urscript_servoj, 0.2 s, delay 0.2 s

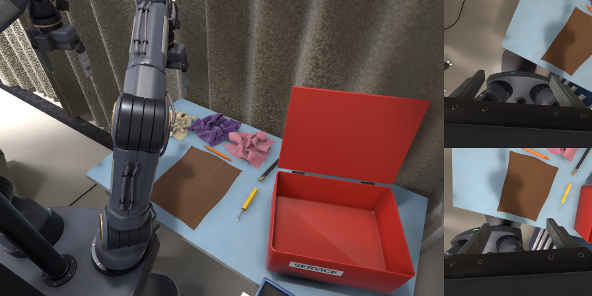R joints -30 7 -12 69 -19 109 14, 386 -237 419, 0 -1 -100, -3 -100 1, 94. L joints -51 22 -13 57 -12 114 35, 374 49 450, 0 0 -100, 0 -100 0, 110. Torso joints 518. Base. Camera -248 -506 868, 69 13 -72, 18 -98 0
servoj([-0.5174, 0.1241, -0.2127, 1.2102, -0.3323, 1.9063, 0.2378]) # right
rq_move(37) # right
servoj([-0.8982, 0.3892, -0.2252, 0.9888, -0.2023, 1.9892, 0.6176]) # left
rq_move(0) # left
set_torso([0.518])
set_base([0.000, 0.000, 0.0000])

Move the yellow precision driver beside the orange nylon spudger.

servoj([-0.4218, 0.0206, -0.2832, 1.4565, -0.3737, 1.7170, 0.1989]) # right
rq_move(61) # right
set_base([0.000, 0.000, 0.0001])
